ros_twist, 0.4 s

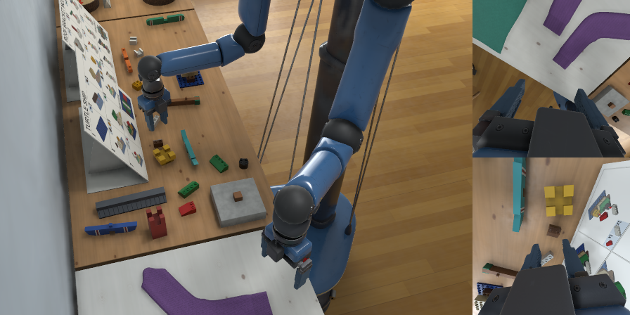R 398 -321 98, -1 -1 -100, 100 1 -1, 41. L 530 398 259, 0 -1 -100, 0 -100 1, 94. Base. Camera 1018 786 1258, -45 -52 -73, -77 64 2

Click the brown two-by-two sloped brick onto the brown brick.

right_twist: {linear: {x: 0.000, y: 0.000, z: 0.000}, angular: {x: 0.00, y: 0.00, z: 0.00}}
right_gripper: {position: 0.041}
left_twist: {linear: {x: 0.000, y: -0.001, z: 0.001}, angular: {x: 0.00, y: 0.00, z: 0.00}}
left_gripper: {position: 0.094}
cmd_vel: {linear: {x: -0.002, y: -0.006}, angular: {z: -0.004}}
